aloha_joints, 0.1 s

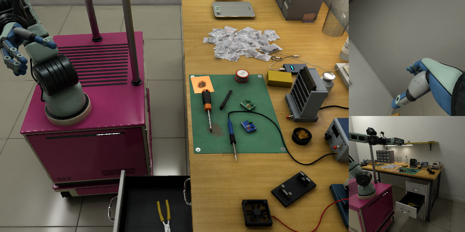R joints -36 -37 -15 136 -4 -4 69, 622 60 1168, 46 85 -25, 89 -44 16, 78, tips 13 -4 105, 18 85 105, 3 87 105, -10 88 102, -24 87 86. Camera 1180 313 1543, -67 6 -74, 9 100 0
[-0.623, -0.653, -0.265, 2.379, -0.068, -0.067, 1.199, 0.97, 0.013, -0.004, 0.105, 0.018, 0.085, 0.105, 0.003, 0.087, 0.105, -0.010, 0.088, 0.102, -0.024, 0.087, 0.086]

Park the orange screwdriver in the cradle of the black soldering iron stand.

[-0.765, -0.569, -0.336, 2.348, -0.052, -0.016, 1.213, 1.00, 0.013, -0.008, 0.104, 0.018, 0.086, 0.105, 0.003, 0.086, 0.105, -0.011, 0.087, 0.102, -0.024, 0.086, 0.087]
